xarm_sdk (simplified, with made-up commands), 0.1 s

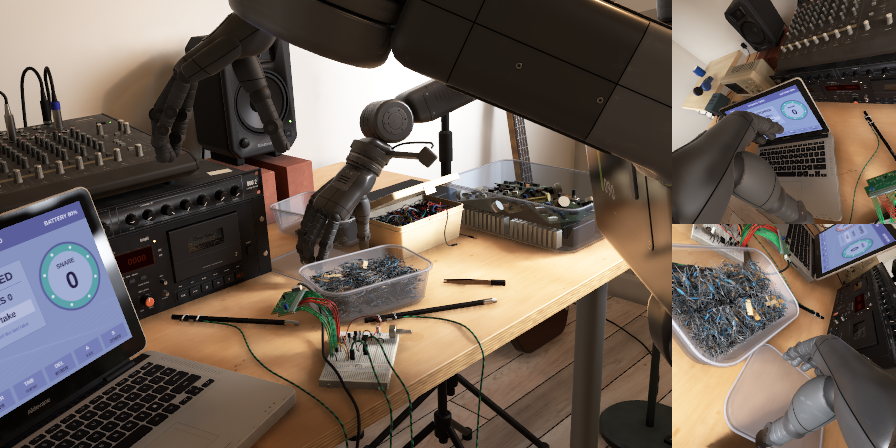R 415 -372 31, 12 -10 -99, 65 76 0, 92, tips 15 -6 125, 21 101 126, 4 100 126, -13 101 122, -27 97 106. L 502 -52 286, 0 0 -100, -100 0 0, 96, tips 15 12 123, 21 -106 124, 4 -106 125, -13 -107 122, -28 -104 102. Camera 324 667 442, 9 -94 -33, -100 -7 -7
right.set_servo_cartesian([415.3, -371.8, 30.6, 180.0, 9.1, 139.1])
right.set_gripper_position(815)
right.move_thumb(15.0, -6.4, 124.5)
right.move_index(21.1, 100.9, 125.6)
right.move_middle(3.9, 100.3, 125.7)
right.move_ring(-12.6, 100.6, 121.8)
right.move_little(-27.4, 96.8, 106.2)
left.set_servo_cartesian([501.5, -51.8, 286.0, 179.9, 0.1, -90.0])
left.set_gripper_position(850)
left.move_thumb(15.0, 12.0, 123.1)
left.move_index(21.1, -105.6, 124.2)
left.move_middle(4.0, -106.2, 125.3)
left.move_ring(-12.6, -106.9, 121.5)
left.move_little(-28.2, -104.4, 102.2)

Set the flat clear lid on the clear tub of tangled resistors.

right.set_servo_cartesian([428.7, -381.8, 29.1, 179.5, 8.8, 140.0])
right.set_gripper_position(850)
right.move_thumb(15.0, -23.4, 117.5)
right.move_index(21.1, 116.9, 117.6)
right.move_middle(3.9, 116.3, 119.7)
right.move_ring(-12.6, 117.6, 114.8)
right.move_little(-28.4, 114.8, 94.2)
left.set_servo_cartesian([501.4, -51.6, 285.9, 180.0, 0.1, -89.9])
